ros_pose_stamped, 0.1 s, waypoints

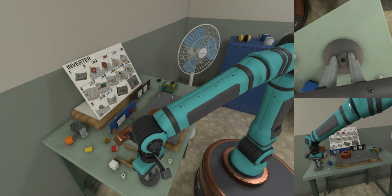R 287 630 838, 0 0 -100, -11 99 0, 22. Base. Camera 77 818 1385, 62 -53 -58, -66 -75 -1
pose: {position: {x: 0.2873, y: 0.6302, z: 0.8380}, orientation: {x: 0.054, y: -0.999, z: 0.002, w: 0.001}}
gripper: {position: 0.0218}
base: {forward: 0.0000, left: 0.0000, turn_left: 0.000}

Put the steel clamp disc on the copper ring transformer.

pose: {position: {x: 0.3223, y: 0.5838, z: 0.9056}, orientation: {x: 0.053, y: -0.999, z: 0.001, w: 0.000}}
gripper: {position: 0.0122}
base: {forward: -0.0003, left: 0.0007, turn_left: 0.000}
